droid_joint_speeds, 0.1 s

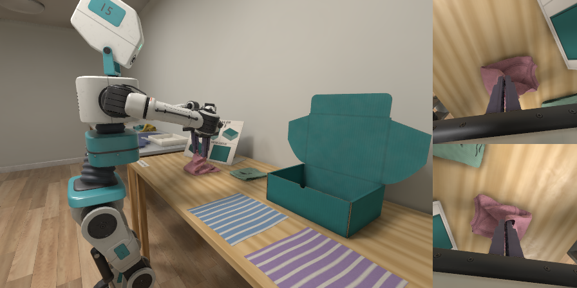R joints 74 16 -75 80 -101 91 143, 494 -15 100, -3 15 -99, -99 -16 1, 4. L joints 74 27 -73 89 -99 92 141, 492 86 110, -2 -15 -99, 99 -12 -1, 4. Torso joints 375. Base. Camera -80 -1043 405, 52 83 -20, 84 -54 0

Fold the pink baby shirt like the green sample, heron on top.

[-0.04, -0.11, 0.03, -0.43, 0.09, -0.05, -0.28, 1.00, 0.01, -0.22, -0.04, -0.59, 0.06, 0.01, -0.33, 1.00, 0.000, 0.000, 0.000, 0.00]
